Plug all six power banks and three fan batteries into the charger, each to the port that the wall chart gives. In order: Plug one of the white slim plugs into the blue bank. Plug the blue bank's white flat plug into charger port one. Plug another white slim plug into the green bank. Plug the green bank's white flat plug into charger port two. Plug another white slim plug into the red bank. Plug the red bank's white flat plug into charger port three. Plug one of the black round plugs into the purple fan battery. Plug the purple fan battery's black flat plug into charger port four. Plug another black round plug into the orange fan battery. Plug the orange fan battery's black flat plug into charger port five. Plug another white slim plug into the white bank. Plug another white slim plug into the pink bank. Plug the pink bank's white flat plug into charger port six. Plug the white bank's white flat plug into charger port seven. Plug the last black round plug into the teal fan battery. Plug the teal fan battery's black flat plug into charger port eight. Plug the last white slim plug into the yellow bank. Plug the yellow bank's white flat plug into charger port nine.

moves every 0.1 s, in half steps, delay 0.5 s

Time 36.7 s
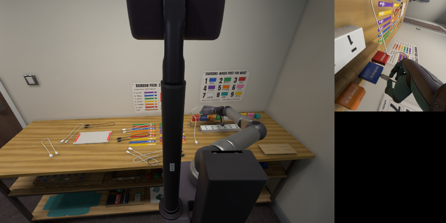C532 R581674533493544590400500492001t518534606i518557609m507544567r491540560l479540554e615626405

R498524498t504517490i503482488r500501499
R496526498t505518489r500501499
hold
R498514498t504518490i504481487
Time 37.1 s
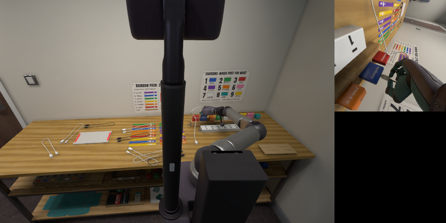C532 R582675533494544590400500493001t516534606i519557609m507544564r490541557l478541552e615627405

R496506500
R496502500
hold
hold
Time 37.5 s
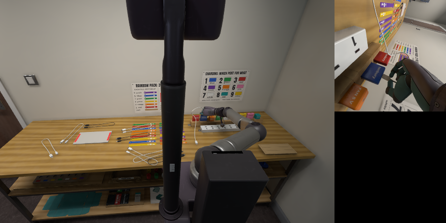C532 R582676532493544590400500492001t515535606i519557609m507545563r490542556l478542551e615628405

hold
R498498498
hold
hold
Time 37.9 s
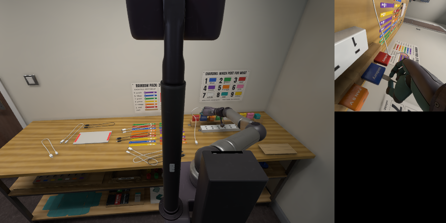C532 R582676532493544590400500492001t514535606i518557609m507545563r490542556l478542551e615627405

hold
R498498498
hold
hold
hold
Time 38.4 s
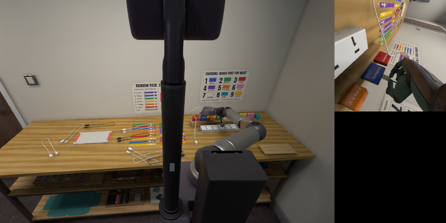C532 R582676533493544590400500492001t515535606i518557609m507545563r490542556l478542551e615627405

Rt504517490i504483487
Rt502509496i502491495
Rt500499500i500500501
Rt500497500i500502500
Rt500495500i499505500
Rt500489501i498513499m500499503r500499502l500499502
R500498498t501494501i498510499m500499507r500499504l501498503
Rt501497500i499506499m500498507r500497505l500498505
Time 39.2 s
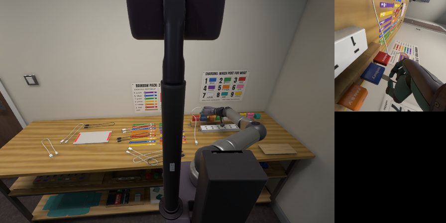C532 R582676533493544590400500492001t515534606i519557609m507545563r490542556l478542551e615627405

Rt502501499m500500506r500499506l500500504
Rm500500505l500500502
Ri500499500r500501503l500500502
R499496492r500500502
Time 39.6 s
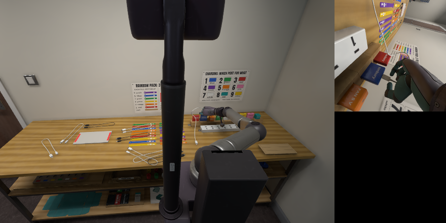C532 R582676533493544590400500492014t515526607i517566609m507544564r490542557l478541552e615627405

R499494482r500500502l500500502
R499484466494500500500
R500474450486502499500l501500501
R497462432470502498500m500500501
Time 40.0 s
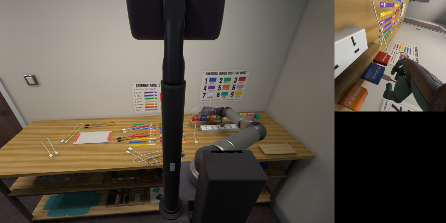C532 R582676533493544590400500492015t517526606i517569608m507543573r490540564l478540557e615627405

R495456414452504496500l501499501
R493456408438504497500
R493464412429506495500
R492472418425506496500
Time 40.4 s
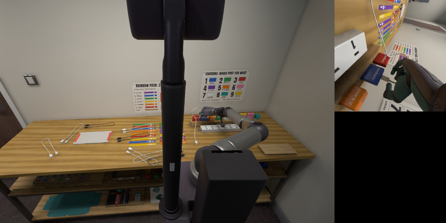C532 R582675530493545589400500492015t517526606i517568608m507543574r490540566l478540559e617626403

R492480424423506496500
R492488428424508498500
R493498430424508498500
R493512432424508498500
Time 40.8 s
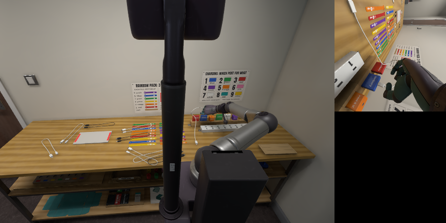C532 R581670517495566575400500494015t517526606i517568608m507543574r490540566l479539560e618608399

R493526432424506498500
R493538432424506500500
R491550433424506500500
R491558433424506502500
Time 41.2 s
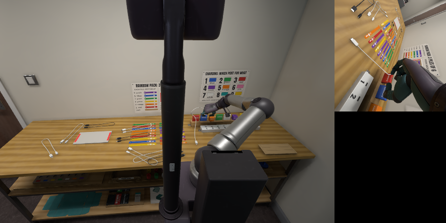C532 R580668503499590543400499498015t517526606i517568608m507543574r490540566l479539560e610591402

R491562433424506502500
R493558436430504501500
R494550444440504503500
R495536460458502501500
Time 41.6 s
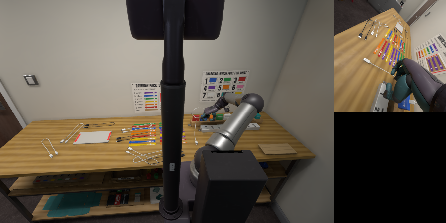C532 R579673491500600503400500502015t517526606i517568608m507543574r490540566l479539560e602589410

R498520476476502500500
hold
hold
R498500496498500500500
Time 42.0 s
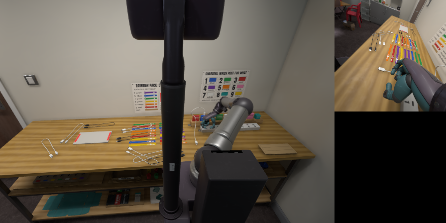C532 R578682480498593463400500505015t517526606i517568608m507543574r490540566l479539560e598599419

hold
hold
hold
R507500517
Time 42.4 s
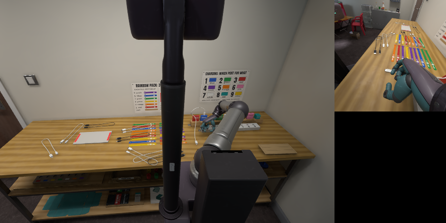C532 R578685475497587451400500506015t517526606i517568608m507543574r490540566l479539560e596606423

R515500537
R520500553
R518500555
R513498539
hold
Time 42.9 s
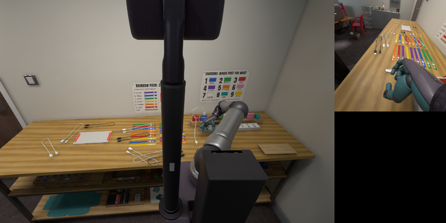C532 R578686475497587450400500506015t517526606i517568608m507543574r490540566l479539560e595606423

hold
hold
hold
hold
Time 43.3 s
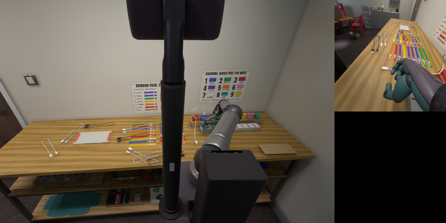C532 R580686482497587450400500506015t517526606i517568608m507543574r490540566l479539560e590615428

R473508494500498500500
R445516490500494500500
R409528485500490500500
R384536483500486500500
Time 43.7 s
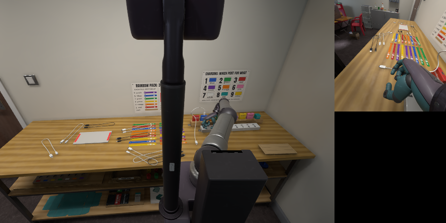C532 R581686485497587450400500506015t517526606i517568608m507543574r490540566l479539560e587620431

R382536483500486500500
R399530486502488500500
R435518489
R465510493
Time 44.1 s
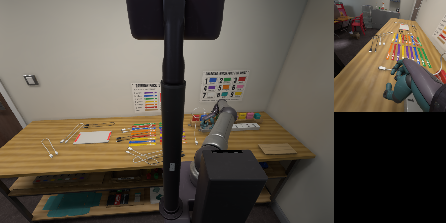C532 R577687485498586450400500504015t517526606i517568608m507543574r490540566l479539560e587619431

hold
hold
hold
R500498498
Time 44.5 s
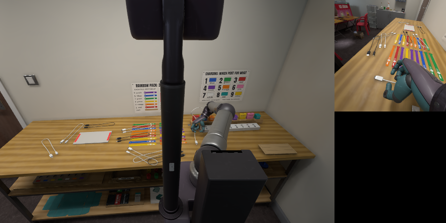C532 R560693483502586450400500497015t517526606i517568608m507543574r490540566l479539560e584614432

hold
hold
hold
hold
R502498498
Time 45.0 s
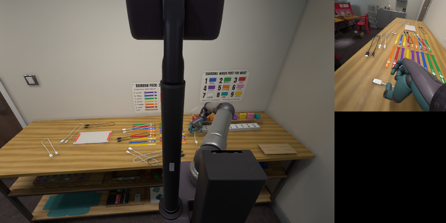C532 R557694482502587450400500496015t517526606i517568608m507543574r490540566l479539560e583613432

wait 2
R501506486500498500500
R500514474
R501526458
R500536450500498500500
R502550452
R501558462
R500558474
R499550486
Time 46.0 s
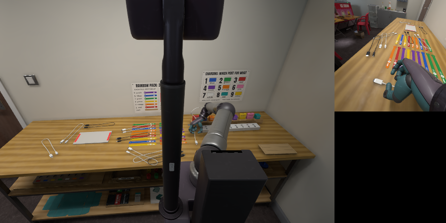C532 R557695481502587450400500496015t517526606i517568608m507543574r490540566l479539560e584612432

R499534492
hold
hold
hold
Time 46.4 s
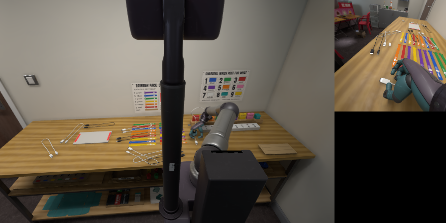C532 R557702474503587450400500495015t517526606i517568608m507543574r490540566l479539560e587612430

hold
Rt500500501i500501500
hold
hold
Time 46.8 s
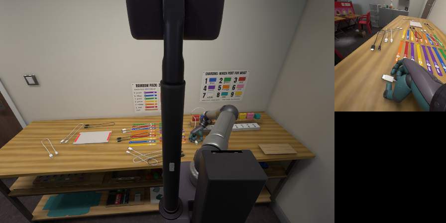C532 R557708472503587450400500495014t517526606i517568608m507543574r490540566l479539560e588615430

hold
hold
Rt499499501
Rt500504500i500496500
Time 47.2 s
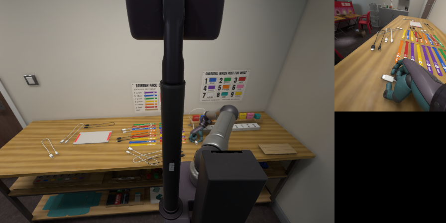C532 R557708472503587450400500495014t517526606i517568608m507543574r490540566l479539560e588615430

hold
Rt500504500i501495500
Ri501496500
R500500498t499502500i500496500
Rt499502500i500496500
Rt499503500i500496500
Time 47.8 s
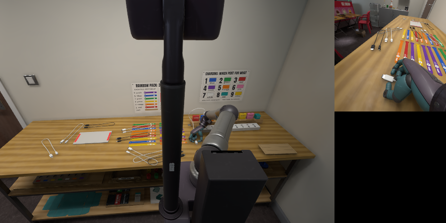C532 R557708472503587450400500495014t518527606i517568607m507543574r490540566l479539560e587615430

Rt499500500i500499500
Rt500508496i501492496m500500498r500500498l500500498
Rt501515492i503486492m500500497r500500497l500500497
R500498498t502519490i504483489m500500497
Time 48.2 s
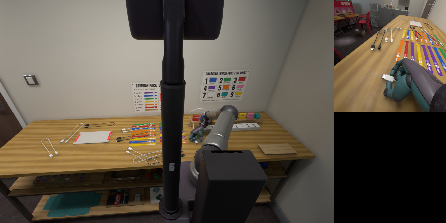C532 R558708472503587450400500495007t518530606i518562607m507543574r490540566l479539560e588615430

R500490498i503483490m500500497r500500497l501501497
R500478498504500502500t502517492i502484491m500500497r500500497
R506460504516498501500t501512494i502487494m500500497l501501498
R513442509532498502500t500509496i501490495m500500497r500500497l500500498e539430463
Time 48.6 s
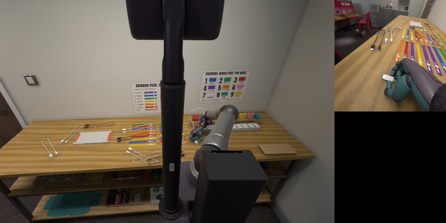C532 R557708472503587450400500495005t518532606i518560607m507543574r490540566l479539559e587615430

R523422518550498502500m500500497l500500498
R532408526567498505500m500500497r500501497l500500498
R539404533575498506500t501512494i502488493m500500497l500501498
R543408539579498506500t502514493i503486492
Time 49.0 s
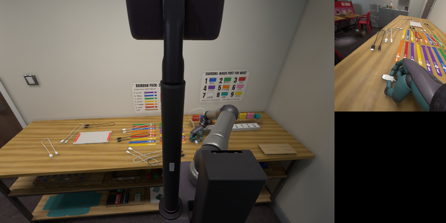C532 R557707472503587451400500495004t518533606i519560608m507543570r490540562l479540555e588615430

R546418545579498506500t502516492i504484491m500501498r499501499l500501499
R548428548581498506500t502518490i504483489r499501499l500501499
R548444554581496506500i504482489m500501499
R549460560581496506500i504483489m500501499r500501499
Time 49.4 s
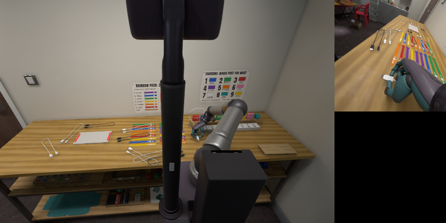C532 R560697476502596472400500494004t518532607i518560608m507543566r491540559l479540553e595601422

R550482570581496506500t502520489i504481488
R550502578581498508500t502520488r500501499
R551520586581498508500
R549528587577498508500
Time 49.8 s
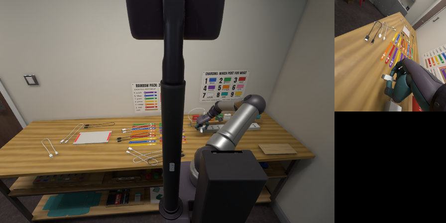C532 R567684484498599514400500492005t518532607i518560608m507544563r490542557l478541551e606589407

R544530577569498507500
R535528560555500506500
R523518536
Rt502519489
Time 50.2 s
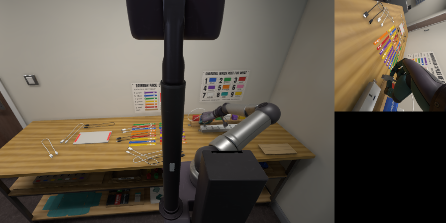C532 R575679497494583555401500490005t518533607i518560609m507545562r490543556l478542551e617597396

Rt501515492i503485491
R500500500504500500500t501510495i502489494m500500499r500501499l500500499
R498500498t500509495i502490494
hold
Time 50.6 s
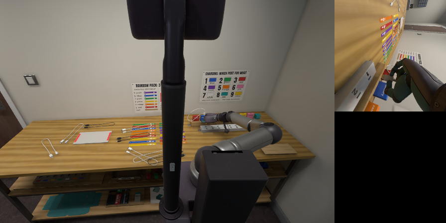C532 R582683511490556582401500488005t518533607i519560609m507545562r490543556l478542551e623621392

Rm500500501l500500501
hold
hold
hold
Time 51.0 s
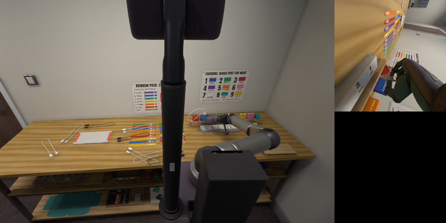C532 R583684513490550586401500489005t518532607i518560609m507545562r490543556l478542551e623627391

hold
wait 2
R498508498
R498516498500502500500e500520498
R498524498e498530500
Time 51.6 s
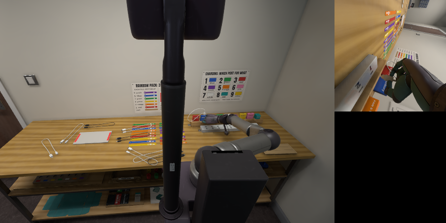C532 R583684513490550586401500489005t518532607i518560609m507545563r490544555l478542551e624628391

R498526498e498534498
R498526498500502500500e498530496
R498528498
R498522498500502500500
R498516498
R500510498
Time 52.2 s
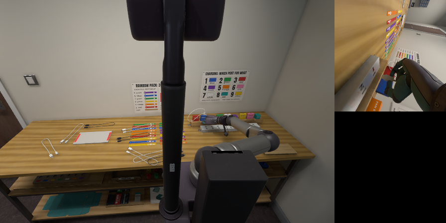C532 R583687514491550586401500489005t518532607i518560609m507545563r490544555l478542551e623630391

R500508498
R500506498
R498506498
R498506498
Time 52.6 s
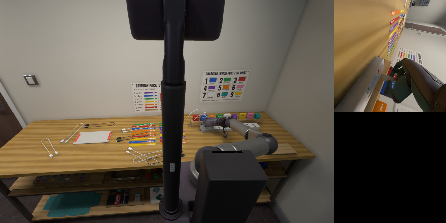C532 R583691513491550586400500490005t518532607i518560609m507545563r490544555l478542551e623634390

R498506498
hold
R498504498
Rt501511494i502488493r500500501
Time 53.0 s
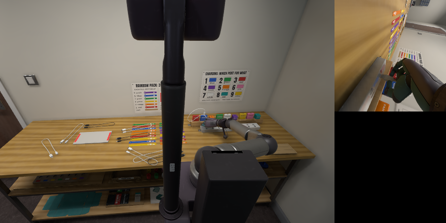C532 R583693513492550586400500490005t518532607i518560609m507545563r490544555l478542551e623636390

Rt501513493i503486492
R500502498t502515492i503485491
Rt502517491i503483489
Rt503518490i502481488
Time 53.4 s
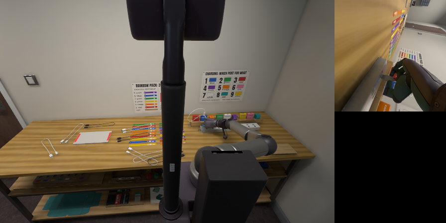C532 R583693513492550586400500490005t517532607i518560609m507545563r490544555l478542551e623636391

Rt503519490i501481487
hold
hold
hold
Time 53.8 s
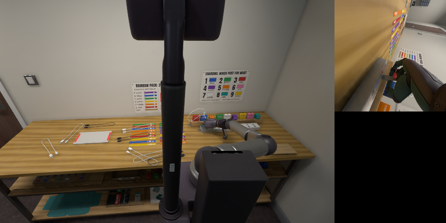C532 R583694513491550586400499490004t517533606i521560609m507545563r490544556l478542551e623636391

hold
hold
hold
hold
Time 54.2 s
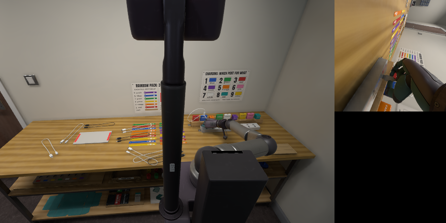C532 R583694513492550586400500491005t516533607i518560609m507545563r490544556l478542551e623637391

hold
R496504500501500508500
R496508498499500516500
R496512498499500518500
R498516498499500516500
R498518498499500512500
R498520500499500508500
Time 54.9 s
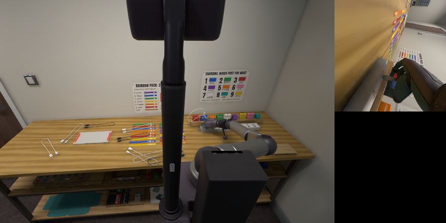C532 R583694513492550586400500491005t517533607i518560609m507545563r490544556l478542551e623637391

R498524500
R496524500
R496522500
hold
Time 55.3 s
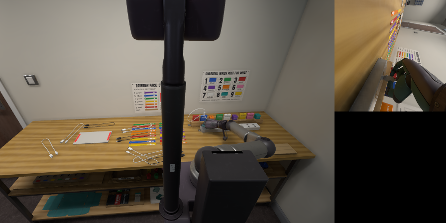C532 R583695513488549586401492491005t515533606i518560609m507545563r490544556l478542551e622641390

R496502498501500492500t508519489
R494494498501500484500e506480496
R494494498501500482500
R494494498
